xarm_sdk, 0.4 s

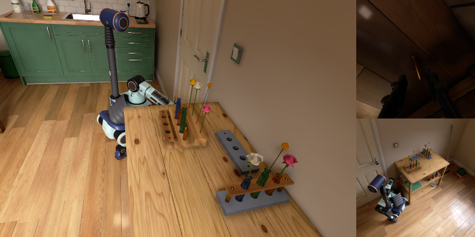R 195 -395 77, -28 -15 -95, 49 -87 -1, 41. Base. Camera -745 -1163 1491, 60 54 -58, 71 -70 9
arm.set_servo_cartesian([194.6, -395.3, 77.3, -179.7, 18.4, 29.2])
arm.set_gripper_position(250)
base.move(0.0, 0.0, 0.0)

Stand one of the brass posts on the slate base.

arm.set_servo_cartesian([193.4, -400.0, 36.6, -180.2, 18.1, 28.6])
